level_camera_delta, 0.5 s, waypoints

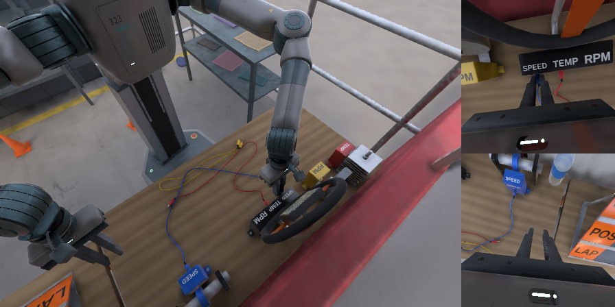R -320 581 58, 16 97 -17, -74 0 -68, 25. L 157 709 281, 12 98 -15, -79 0 -61, 11. Base. Camera 763, -2 85 53, 100 2 0

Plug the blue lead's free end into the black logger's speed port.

R501501499500500500500 L505501495498500499490
